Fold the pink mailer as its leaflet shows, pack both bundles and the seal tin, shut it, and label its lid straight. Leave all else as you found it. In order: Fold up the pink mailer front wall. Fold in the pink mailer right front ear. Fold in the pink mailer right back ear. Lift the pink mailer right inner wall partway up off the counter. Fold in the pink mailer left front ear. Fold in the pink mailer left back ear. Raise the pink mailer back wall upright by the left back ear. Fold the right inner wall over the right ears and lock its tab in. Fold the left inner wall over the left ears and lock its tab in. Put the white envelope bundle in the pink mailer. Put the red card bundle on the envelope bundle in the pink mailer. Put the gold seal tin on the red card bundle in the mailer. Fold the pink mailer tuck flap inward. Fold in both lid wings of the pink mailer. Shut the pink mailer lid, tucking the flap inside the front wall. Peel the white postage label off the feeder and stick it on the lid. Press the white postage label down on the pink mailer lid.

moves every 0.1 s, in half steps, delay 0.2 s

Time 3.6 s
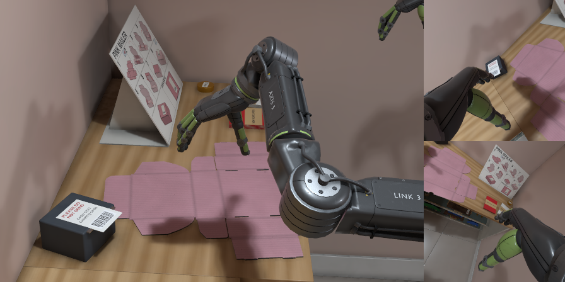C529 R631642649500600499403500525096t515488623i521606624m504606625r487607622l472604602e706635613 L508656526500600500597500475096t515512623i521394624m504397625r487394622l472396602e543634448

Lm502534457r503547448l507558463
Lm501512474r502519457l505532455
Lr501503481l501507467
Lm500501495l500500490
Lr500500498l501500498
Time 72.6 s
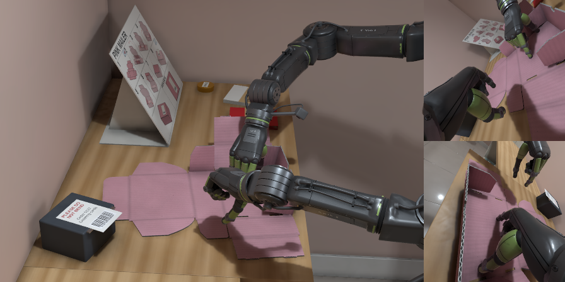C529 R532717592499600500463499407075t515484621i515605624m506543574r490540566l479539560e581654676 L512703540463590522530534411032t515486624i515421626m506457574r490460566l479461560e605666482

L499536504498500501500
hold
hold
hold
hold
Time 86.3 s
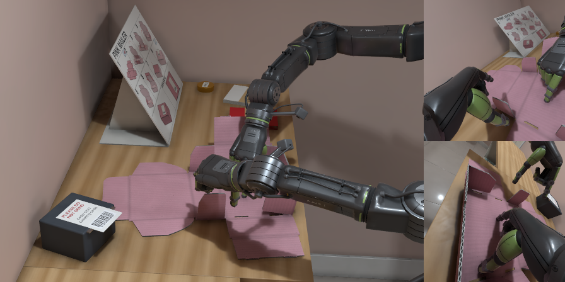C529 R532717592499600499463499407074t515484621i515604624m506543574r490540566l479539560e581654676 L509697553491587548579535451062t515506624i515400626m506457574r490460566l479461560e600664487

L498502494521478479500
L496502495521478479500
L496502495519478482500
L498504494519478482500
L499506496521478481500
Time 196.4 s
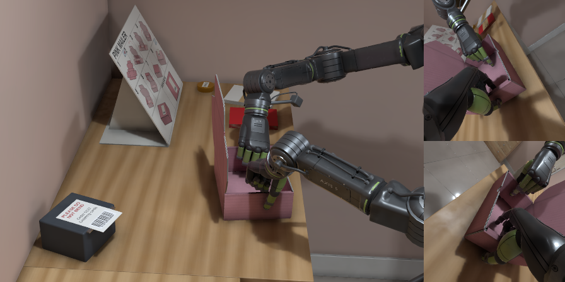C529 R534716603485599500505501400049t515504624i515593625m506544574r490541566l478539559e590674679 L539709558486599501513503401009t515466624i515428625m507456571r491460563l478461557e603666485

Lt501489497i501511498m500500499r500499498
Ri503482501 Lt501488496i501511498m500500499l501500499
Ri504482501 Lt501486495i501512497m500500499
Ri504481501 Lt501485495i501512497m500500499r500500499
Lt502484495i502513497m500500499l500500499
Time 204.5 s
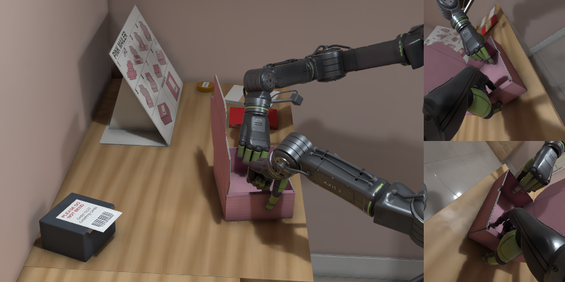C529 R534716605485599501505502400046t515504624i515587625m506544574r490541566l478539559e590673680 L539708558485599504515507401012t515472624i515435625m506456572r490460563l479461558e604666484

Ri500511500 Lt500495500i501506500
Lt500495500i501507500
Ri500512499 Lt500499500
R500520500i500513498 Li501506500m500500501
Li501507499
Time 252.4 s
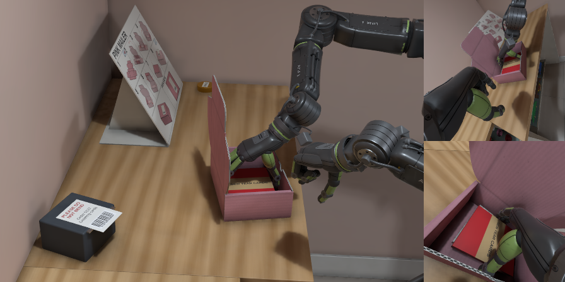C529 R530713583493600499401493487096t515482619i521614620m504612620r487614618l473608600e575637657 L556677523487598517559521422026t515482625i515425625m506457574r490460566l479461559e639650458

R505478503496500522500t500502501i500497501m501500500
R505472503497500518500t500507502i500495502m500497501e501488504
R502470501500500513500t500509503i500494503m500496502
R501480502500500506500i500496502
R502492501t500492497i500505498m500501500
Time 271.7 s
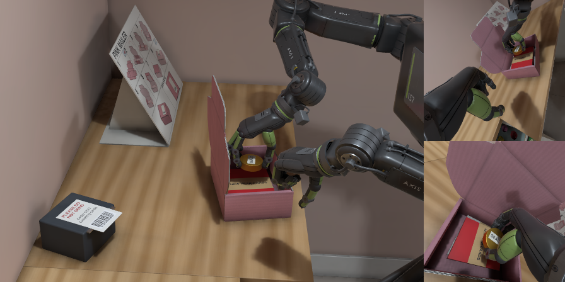C529 R530698582493600500400493503047t515514624i521574625m504578626r487572622l472572609e555630655 L546677518486598516564521426026t515482625i515425625m506457574r490460566l479461559e633650460

R503524503
R502518502
R500512502t501519497r500497499
hold
hold
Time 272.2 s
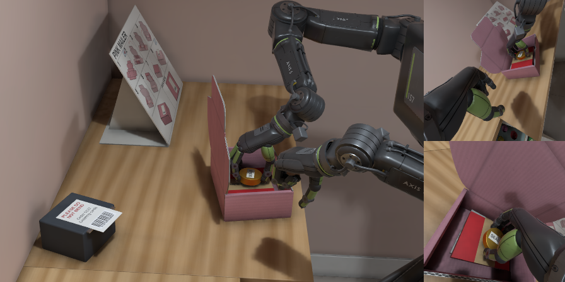C529 R530707582493600501400493504047t515514624i521574625m504578626r487572622l472572609e555634653 L546677518486598516564521426026t515482625i515425625m506457574r490460566l479461559e633649460

hold
Rt500510499i500495499m500496499r500499500
Rt499500500i500499500m500500501r500501500
Rt500498500i500502500m500502500r500502500l500502500
Rt500496500i500504500m500504500r500504500l500505500
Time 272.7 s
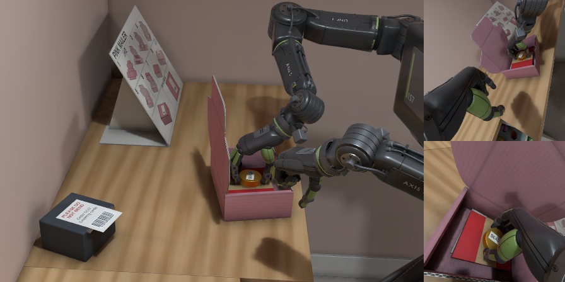C529 R530708582493600501400493504048t515513624i521575625m504578626r487572622l472572609e555635653 L546677518486598516564521426026t515482625i515425625m506457574r490460566l479461559e633649460

Rt500491500i500513500m500510499r500516500l500515500
Rt500488500i500517500m500513499r500518500l500520499
Rt500492500i500512500r501515500
R502498502m500505500
Rm500501500
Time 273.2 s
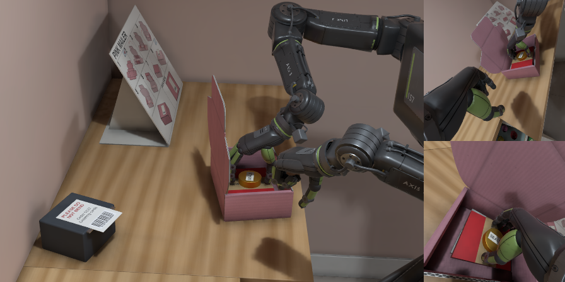C529 R530708582493600501400493504073t515502625i521590626m504590625r487589622l472590609e555635653 L546677518486598516564521426026t515482625i515425625m506457574r490460566l479461559e633649460

Rl501501500
Rt500501500
hold
R502494502
R500492502
R500486502
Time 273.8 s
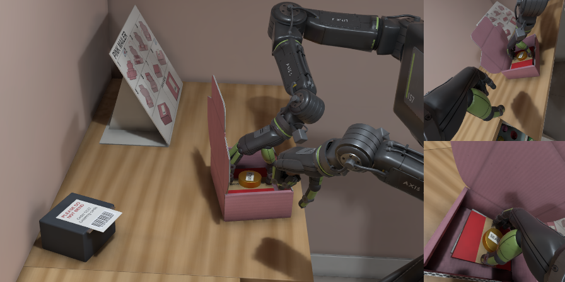C529 R530708582493600501400493504076t515501624i521592626m504593625r488593622l473593608e555635653 L546677518486598516564521426026t515482625i515425625m506457574r490460566l479461559e633650460

R501476504
R503470503
R502468502
R502474502
hold
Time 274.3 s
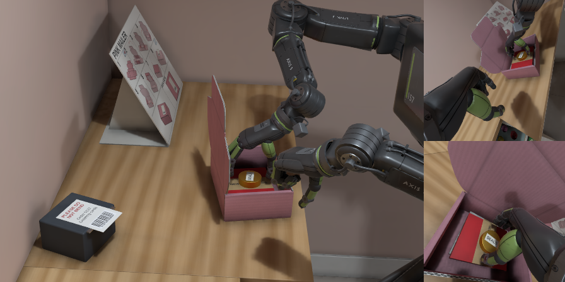C529 R530703582492600501400492504076t515501624i521592625m504593625r488593622l473593608e555632654 L546677518486598516564521426026t515482625i515425625m506457574r490460566l479461559e633649460

hold
hold
hold
R500464502e504474501
R501432506
R511426528
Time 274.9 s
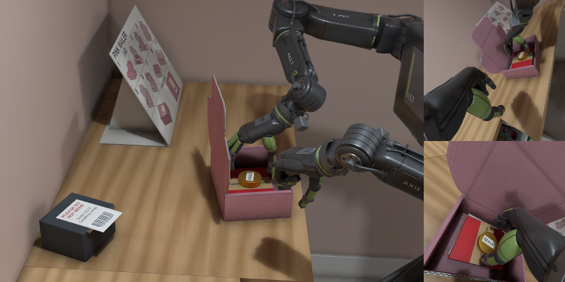C529 R530700582493600501400493504076t515501624i521592625m504593625r488593622l473593608e555631655 L546677518486598516564521426026t515482625i515425625m506457574r490460566l479461559e633650460

R521440547
R516464535
hold
hold
hold
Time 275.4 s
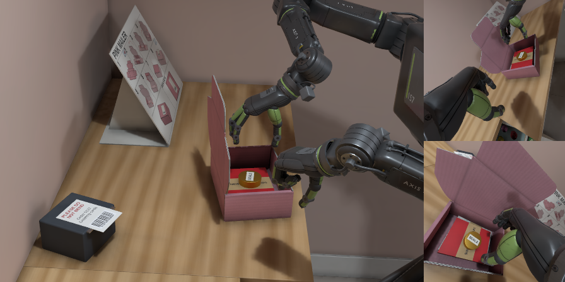C529 R533685589492600500400492504076t515501624i521592625m504593625r488593622l473593608e558622663 L546676518486598516564521426026t515482625i515425625m506457574r490460566l479461559e633650460

hold
hold
hold
R503498503
hold
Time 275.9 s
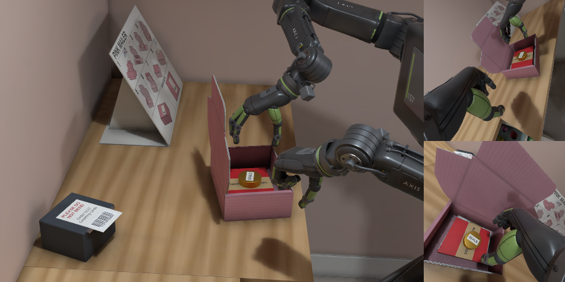C529 R532685588493600501400493504076t515501624i521592625m504593625r488593622l473593608e558622663 L546677518486598516564521426026t515482625i515425625m506457574r490460566l479461559e633650460

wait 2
Rt500498500i499502500m500494499r500499500
Rt500494500i497507500m500474491r500482497l500494502
Rt500490499i495510499m501460473r501457480l503468499
Rt500489498i495510498m502461460r502452457l507447478
Rt500492499m502478461r502468453l505456454
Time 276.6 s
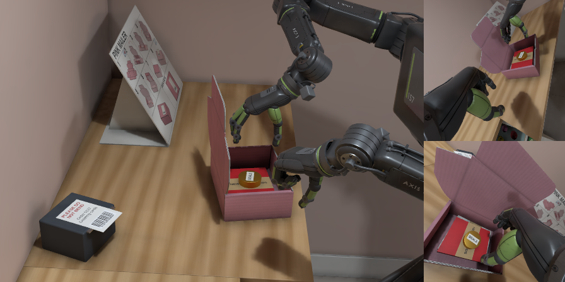C529 R533685589493600501400493504075t515499624i520595626m504583623r488588622l473591608e558622663 L546677518486598516564521426026t515482625i515425625m506457574r490460566l479461559e633650460

Rl503481456
Ri500502500r501499489l499500477
Ri500501500m500499497r500500497l499503492
Rr500501496l500501496
Rr500501496
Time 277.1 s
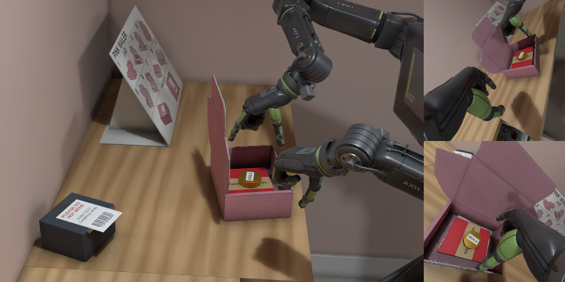C529 R533685589493600501400493504072t515488623i515605624m506544576r490539571l479538564e558622663 L546677518486598516564521426026t515482625i515425625m506457574r490460566l479461559e633650460

hold
R499484504499496506500t500517502i500489502
R495458503498490519500e509476512
R493440504498486527500i500487501e514466515
R493436504498486529500t500509500i500489500
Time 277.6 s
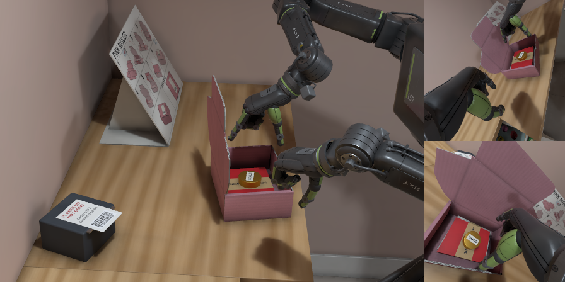C529 R532684589491600501400491503067t515491624i515603625m506543575r490540567l479539560e559621663 L546677518486598516564521426026t515482625i515425625m506457574r490460566l479461559e633650460

R491434504498486529500t500509500i500489500
R484430504498488529500t500511500i500489500
R478428501497490523500t500509500i500489500e519472518
R467422499497492515500t500508500i500490500e520470514
R458420497500496508500t500504499i500493499m500500499r500500499l500500499e515474511
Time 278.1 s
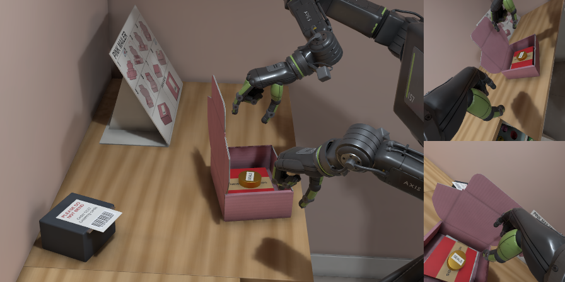C529 R528667589465594496407465490036t515512625i515583626m506543575r490540566l479539560e562614668 L546677518486598516564521426026t515482625i515425625m506457574r490460566l479461559e633649460

R452422495499498504500t500501500i500497500l501500500e511478502
R449444493t500505499i500493499e505486495
R449478493t501514497i501484497m500500497r500500497l500500498
R458512495t500501500i499501500m500500501r499500500l499500500
R475534499r500500501l500500501
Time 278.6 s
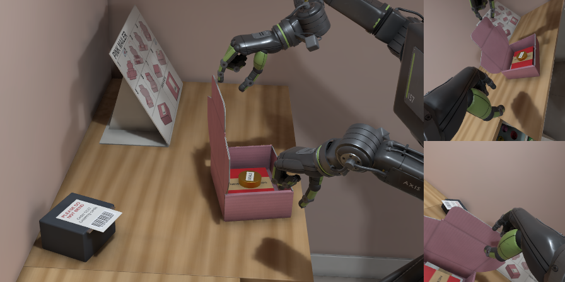C529 R515647587458591494410458487023t515519625i515572625m506543574r490540566l479539559e566607670 L546677518486598516564521426026t515482625i515425625m506457574r490460566l479461559e633649460

R490530502
R498514502i500503500
Ri500501500
hold
R503498503
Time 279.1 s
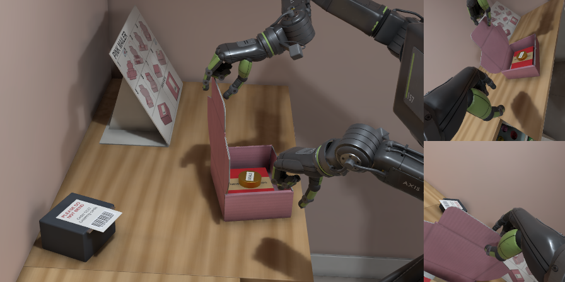C529 R509653586458591494410458487022t515521625i515573625m506543575r490540566l479539560e564611669 L546677518486598516564521426026t515482625i515425625m506457574r490460566l479461559e633649460

R501498504502500498500t500506500i500495500
R499498504502500491500
R498496502502500489500t500506500i500495500
Rt500505500i500495500
Rt500505500i500495500
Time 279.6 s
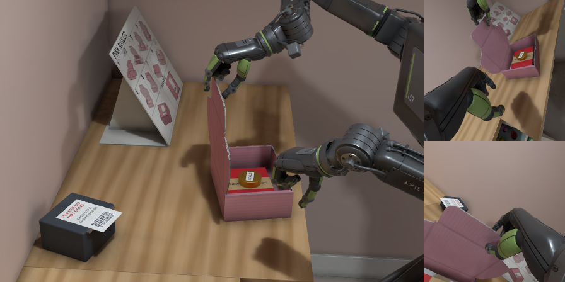C529 R509653587462592495409462487016t515525625i515569625m506543575r490540566l479539560e564611669 L546677518486598516564521426026t515482625i515425625m506457574r490460566l479461559e633649460

Rt500505500i500495500
Rt500505500i500495500
Rt500505500i500495500
Rt500505500i500494500
Rt500505500i501494500
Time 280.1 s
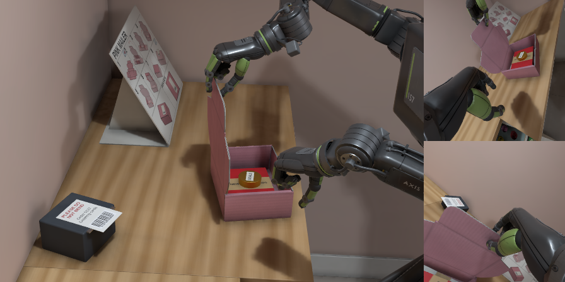C529 R508652586463593495408463487005t515533625i515562626m506543575r490540566l479539560e564611668 L546677518486598516564521426026t515482625i515425625m506457574r490460566l479461559e633649460

Rt500505500i501494500
Rt500505500i501494500
Rt500506500i501494500
Rt500507497i501493497m500500499r500500499l500500499
Rt501514494i502486494m500500497r500500497l500500497
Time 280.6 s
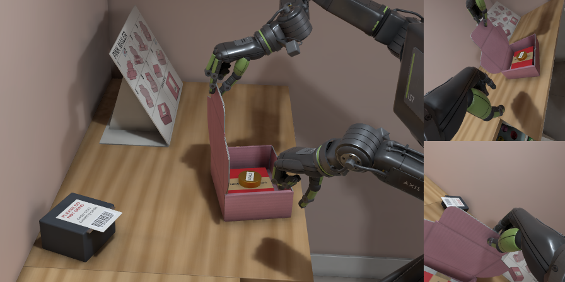C529 R508652586463593495408463487000t515538625i516556627m506543575r490540566l479539560e564611668 L546677518486598516564521426026t515482625i515425625m506457574r490460566l479461559e633649460

R500500502t502519491i503483492
Rt502518493i503485494m500500497r500500497l501500497
Rm500500497r500500497l501501498
Ri501484493m500500497l501501498
R502496502m500500497r500500497l500500498
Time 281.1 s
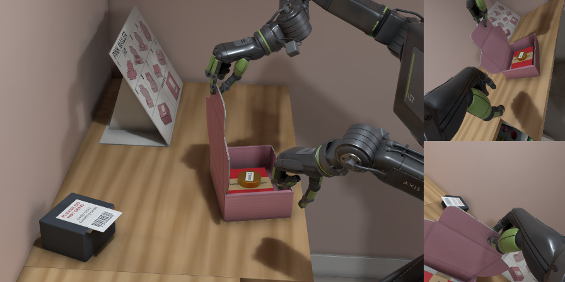C529 R508653586463593495408463487000t516540624i518553625m506543571r490540563l479539556e564611668 L546677518486598516564521426026t515482625i515425625m506457574r490460566l479461559e633649460

hold
Rm500500497r500500497l500500498
hold
Rm500500497r499501498l500501498
R502496502498500502500
R507500503498500509500m500501498
R512504506498500517500m500501498r500501499l500501499
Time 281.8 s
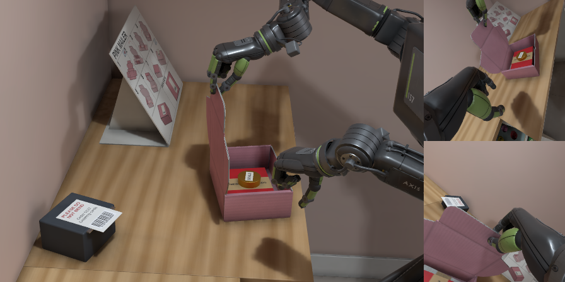C529 R508653586463593495408463487000t515540624i516553625m506543566r490540558l479540553e564611668 L546677518486598516564521426026t515482625i515425625m506457574r490460566l479461559e633649460

R514506507496500526500e501502504
R516508507495500532500
R520510506494500536500m500501499r500501499
R522516507494500538500
R524522507494500538500
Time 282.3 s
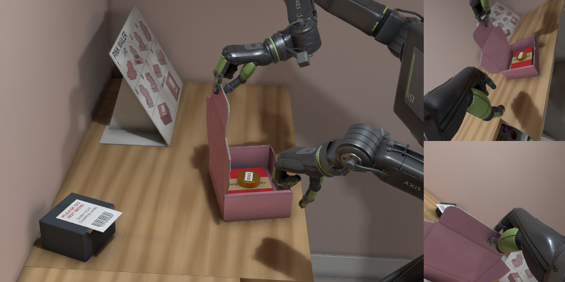C529 R511653586447584493417446488000t515540624i516553625m506545563r490542557l478542551e564612669 L546676518486598516564521426026t515482625i515425625m506457574r490460566l479461559e633649460

R524528507494502538500e481534480
R522536507494502538500e479536472
R522542507496500536500e480542466
R518546506496500536500t502512495r500501500e478556466
R512550506496500536500e479580472
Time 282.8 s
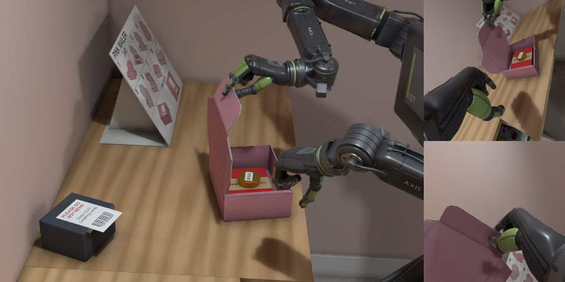C529 R516656587420559488442419492000t515543623i516555626m506546563r490542556l478542551e560619666 L546676518486598516564521426026t515482625i515425625m506457574r490460566l479461559e633650460

R507550505495500534500t502509497e483590481
R505546505497502531500e489582480
R503536503498502525500e493560485
R501526504499500515500t502513495e499540494
R499516504499500506500
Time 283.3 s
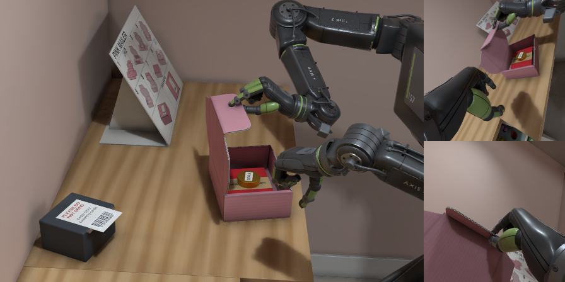C529 R520665588405528486473404496000t515542624i516556626m506546562r490543556l478542551e555637659 L546676518486598516564521426026t515482625i515425625m506457574r490460566l479461559e633650460

hold
hold
hold
R501506504t501510496i502485494e501508504 L493498504512490497500e500500502
R501504504t501503499i501495499e502512508 L485496505523480493500e508498498
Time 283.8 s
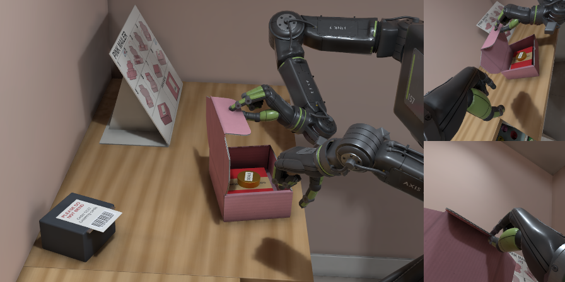C529 R520667588403519485481402498000t515542624i516556626m506546562r490543556l478542551e555643659 L546676518486598516564521426026t515482625i515425625m506457574r490460566l479461559e633650460

R503498505t500499500i500501500e502512510 L483496506527476492500e508498498
R510494506t500497500i500503500e503514514 L485496505527474492500
R522488507t500495500i500504499e504516516 L485494505525474494500
R532486515t500483500i499514498m500498504r500498503l501498502e507524521 L485496505525476494500
R537490547t500480500i499520497m500497505r500497504l501497503e518534560 L485496505527476492500
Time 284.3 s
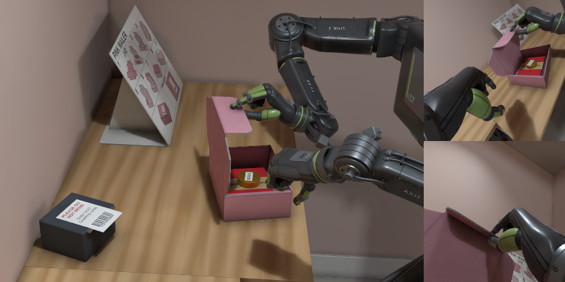C529 R521666588403520485480402497000t516541624i516559627m506546562r490543556l478542551e555645661 L542676519488594532577529444026t515482625i515425625m506457574r490460566l479461559e634650460

R538498578497500497500i499519497m500499505r500498506l500498505e533544593 L485496505527474492500
R524500581489496488500i500512498m500500506e545538607 L486498509525476494500
R509500568481492482500m500500506r500500503l500500503e552530601 L485496507525476494500
R499500551477490479500i500496502m500500505r500500502e550518585 L485496505527476492500
R492500539476488477500t500499500i500492502r500500502l501500502e546504567 L487500505527476492500
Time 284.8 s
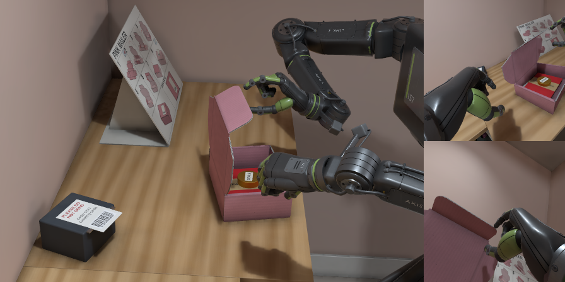C529 R530665601404525484475403500028t515520624i515582623m506543569r490540562l478539556e562654679 L538675521484584551590534472026t515482625i515425625m506457574r490460566l479461559e636651459

R482500531476488477500r500500502e539490555 L487500505527474494500
R474500529478490476500i500496501m500500501r500500502l500500502e535482547 L485496505525474494500
R474500529478490476500e535476547 L485496507525476492500
R478500532476490477500l500500501 L487496507527476492500
R485500534476490477500i500499500 L487498507527476492500
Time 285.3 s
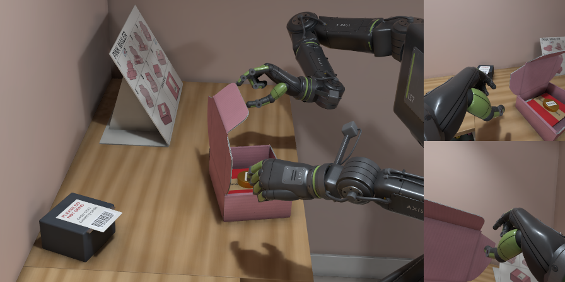C529 R526666611414540467453413517026t515519624i515576625m506543574r490540565l479539559e575654698 L533675523475571566595531503026t515482625i515425625m506457574r490460566l479461559e637651459

R490500535478490476500 L487498507527474494500
R494502536478488476500 L487498507527474492500
R498502535478488476500 L485498507527476492500
R502502534478490474500 L484500510527476492500
R505502532478490474500 L484500512527474492500
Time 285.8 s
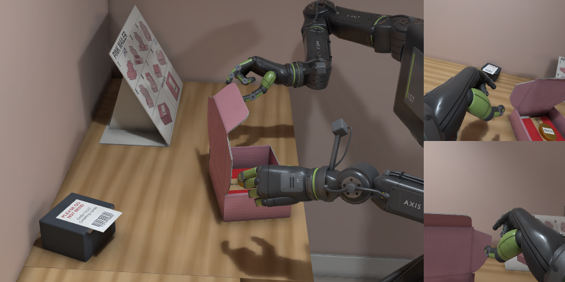C529 R522667620429549449433432529026t515518624i515576626m506543574r490540566l479539560e588649710 L528674525464555575593519531026t515482625i515425625m506457574r490460566l479461559e636654460

R501502531478490476500 L480502521527474494500
R491502533476490477500 L476506530525478494500
R487502534476490477500 L475512543516486496500
R489504531478490476500 L475516553
R489504531478488476500 L477512554500498500500
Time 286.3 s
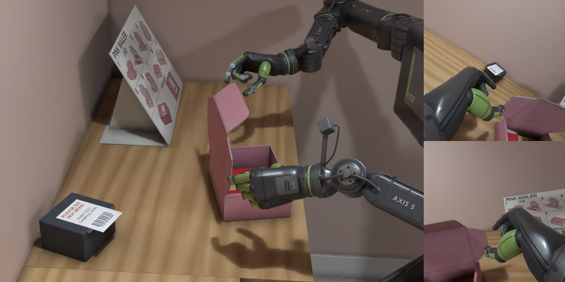C529 R522668628446550432416457534026t515518624i515576626m506543574r490540566l479539560e603645719 L522674530450539577584502554026t515482625i515425625m506457574r490460566l479461559e630666464

R486504530478488476500 L484504549
R486504528478490476500 L493498530
R481506523478490476500
R462508506481490480500
R445512486484492485500
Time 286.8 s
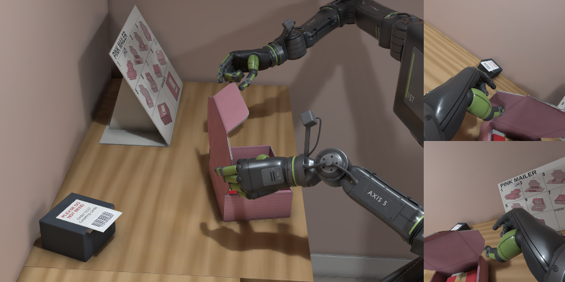C529 R519670636465544417406485532026t515518624i515576626m506543574r490540566l479539560e611643722 L517677543448537577583500556026t515482625i515425625m506457574r490460566l479461559e619677472

R445516463492496492500
R457520446e431512466
R476520440e444520470
R491514441500502500500e457524475
R502508444e464522475
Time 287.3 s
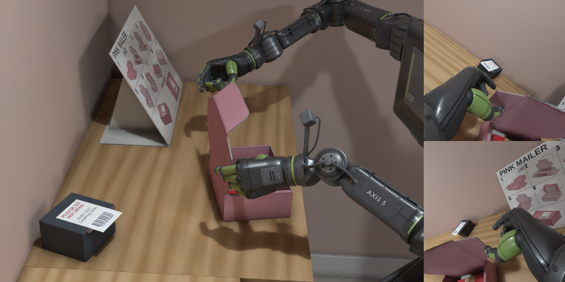C529 R506674630475537411404500526026t515518624i515576626m506543574r490540566l479539560e597644717 L517677543448537577583500556026t515482625i515425625m506457574r490460566l479461559e619677472

R503500450e468512478
R502498471
hold
R504498499
hold
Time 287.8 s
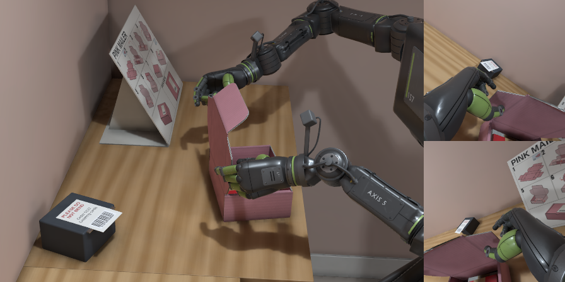C529 R505677617475537411404500527026t515518624i515576626m506543574r490540566l479539560e588648711 L517677543448537577583500556026t515482625i515425625m506457574r490460566l479461559e620677472

R502498500500502500500t500504501i500495500 Lt500495500i500504500
R506498499500508500500 L502498500500496500500
R510498500500512500500t500504500i500494500 L502498502500494500500t500495500i500504500
Rt500505500i500494500 L502498502500496500500t500495500i500504500
Rt500505500i500494500 L502498500500498500500t500496500i500504500
